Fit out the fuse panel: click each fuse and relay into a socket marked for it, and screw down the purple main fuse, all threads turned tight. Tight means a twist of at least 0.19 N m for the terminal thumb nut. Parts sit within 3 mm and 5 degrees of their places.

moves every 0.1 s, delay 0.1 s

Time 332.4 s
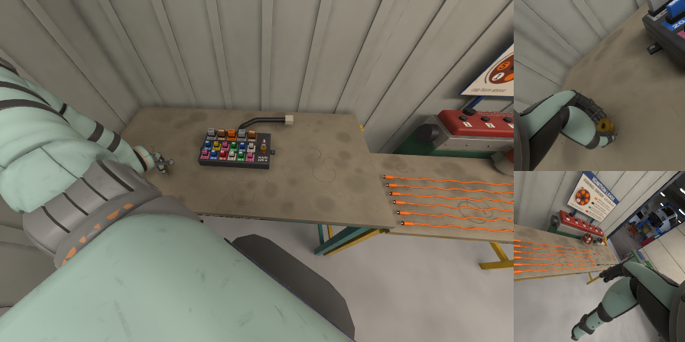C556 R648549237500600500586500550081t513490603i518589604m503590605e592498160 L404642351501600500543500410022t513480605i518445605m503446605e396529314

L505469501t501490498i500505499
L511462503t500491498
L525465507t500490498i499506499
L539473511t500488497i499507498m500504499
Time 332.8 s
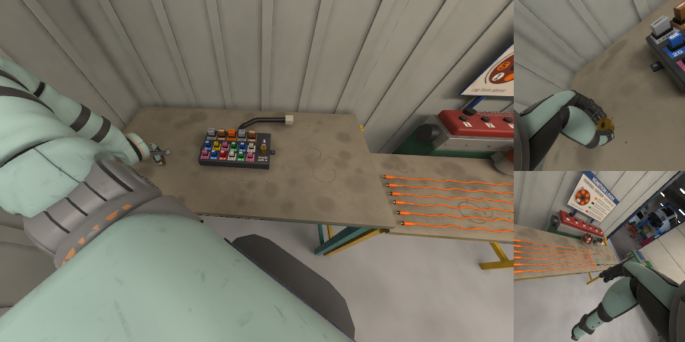C556 R648549237500600500586500550081t513490603i518589604m503590605e592498160 L407628353500600501543500410019t513478604i518445605m503446605e399518311

L546482514m500505499
L548489515t501487496i500509497m501506498
L550494515
L550497515
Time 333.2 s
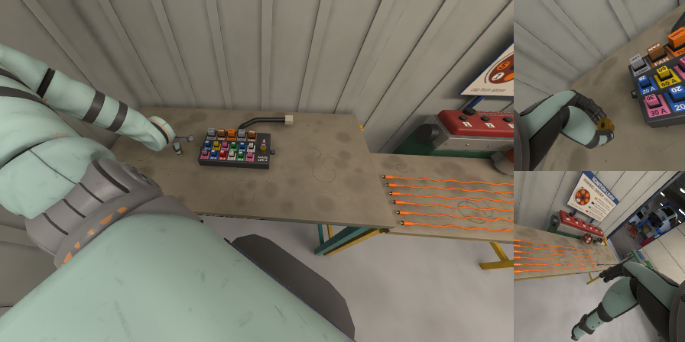C556 R648549237500600500586500550081t513490603i518589604m503590605e592498160 L428622359500600500543500410019t513477604i518446605m503447605e399518312

L550499515
L550499515e509541525
L550499514500500500500e514540526
L550498514
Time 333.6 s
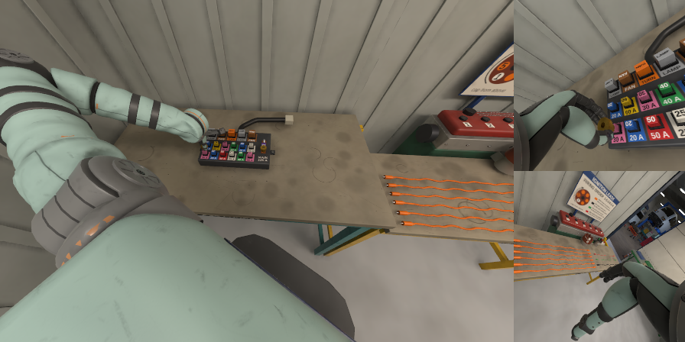C556 R648549237500600500586500550081t513490603i518589604m503590605e592498160 L451622366500600500543500410019t513478604i518446605m504447605e400536321

L550499514
L550499514
L550498515
L550498514
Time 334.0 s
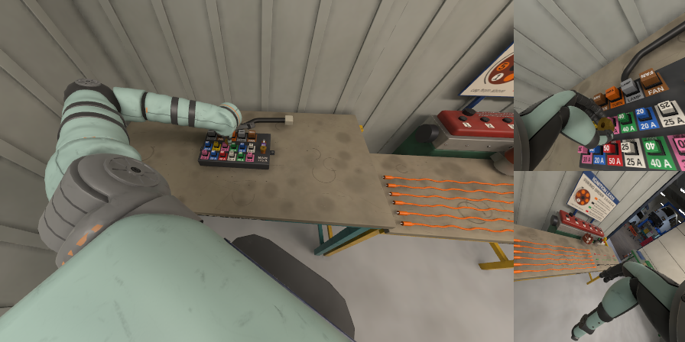C556 R648549237500600500586500550081t513490603i518589604m503590605e592498160 L473622373500600499543500410019t513478604i518446605m504447605e412553333

L549498514
L548499514
L544500512
L537501510
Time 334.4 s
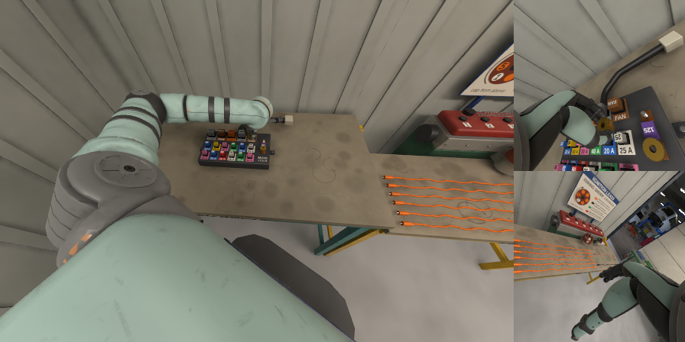C556 R648549237500600500586500550081t513490603i518589604m503590605e592498160 L495622379500600499543499410019t513478604i518446605m504447605e431564341

L527505508
L518508505
L508505502
Lt502488497i499506498m500505498
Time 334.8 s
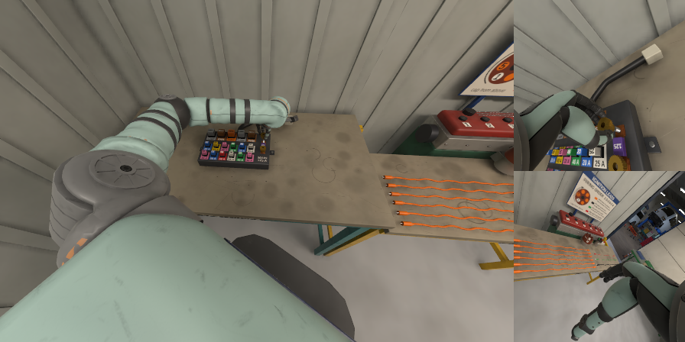C556 R648549237500600500586500550081t513490603i518589604m503590605e591498160 L506625383500600500543500410019t513478604i518446605m504447605e444569343

Lt501490498i499505498
hold
Li499506499m500504499
hold
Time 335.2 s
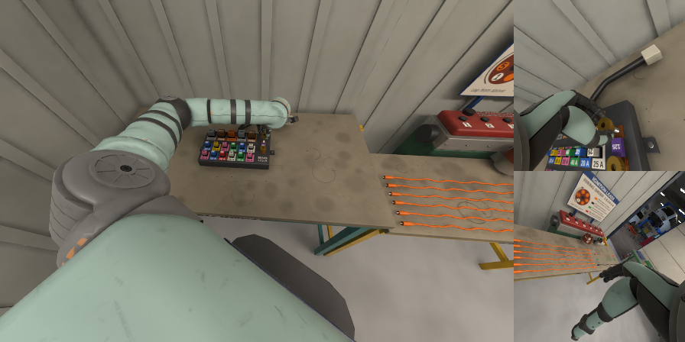C556 R648549237500600500586500550081t513490603i518589604m503590605e592498160 L507625383500600500543500410019t514478604i518446605m504447605e445569343

hold
L498498499
hold
hold
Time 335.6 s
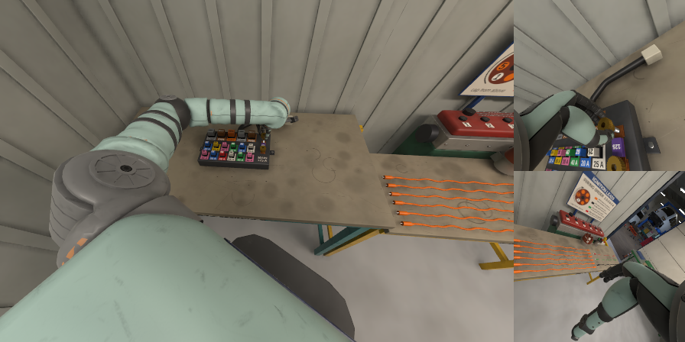C556 R648549237500600500586500550081t513490603i518589604m503590605e591498160 L506625383500600500543500410019t514478604i518445606m503447606e444569343

L499499500
hold
L499500499
L499501500
L499502500
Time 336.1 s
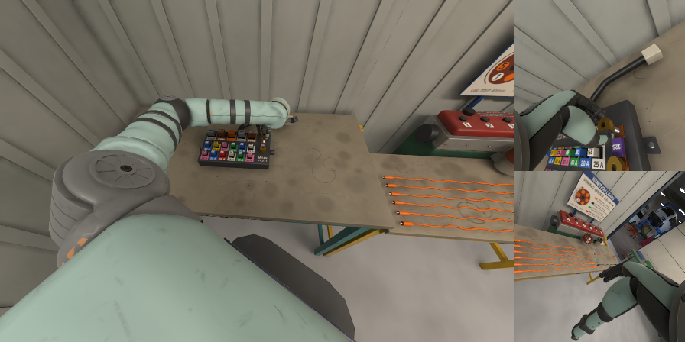C556 R648549237500600500586500550081t513490603i518589604m503590605e592498160 L506626383500600500543500410019t514478604i518445606m503447606e444570343

L499502500
L499502500
L499502499
L499502499
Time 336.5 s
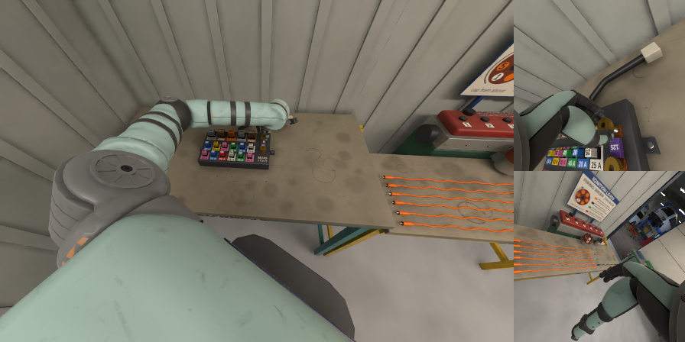C556 R648549237500600500586500550081t513490603i518589604m503590605e592498160 L506627383500600500543500410019t514478604i518445606m503447606e445570343

L499501499
L499500499
hold
L499499500t499491498m500505498
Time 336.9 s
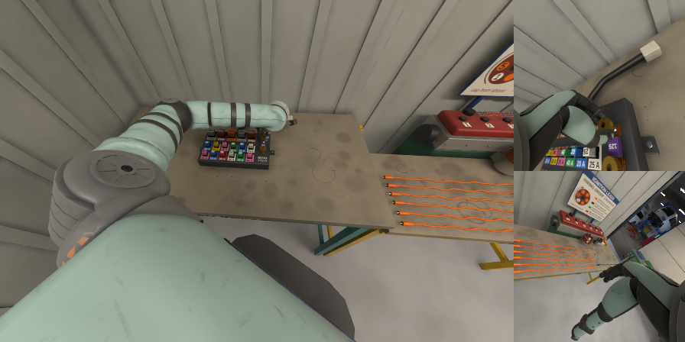C556 R648549237500600500586500550081t513490603i518589604m503590605e592498160 L506628383500600500543500410019t514478604i518445606m503447606e445571343

hold
hold
L499500499t500489497i500507498
L499502499t500488497
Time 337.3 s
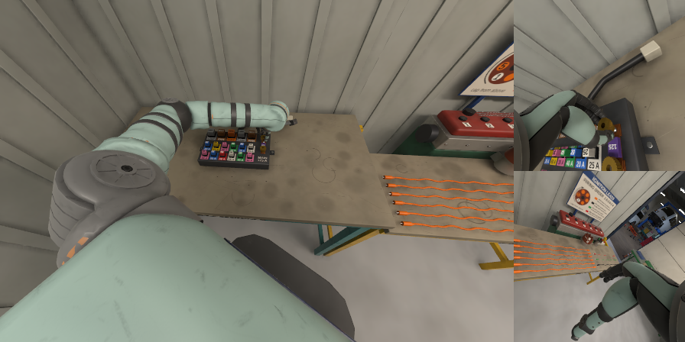C556 R648549237500600500586500550081t513490603i518589604m503590605e591498160 L506629383500600500543500410019t513478604i518446605m503447605e445571343

L499504499
L499504499500502500500
L499502500500513500500
L498501499500525500500t500487496i499508497m501505498
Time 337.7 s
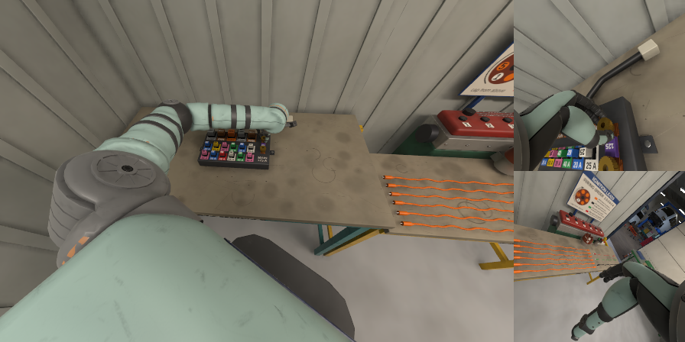C556 R648549237500600500586500550081t513490603i518589604m503590605e591498160 L506630383500600500539500408019t513478604i518446605m503447605e444572343

L498501499500537499500t501485496i499509497e471489497
L498501500500546499500t500484496i499510497m501506498
L498500500500550500500m500506498
L498500499500551500500t500484495
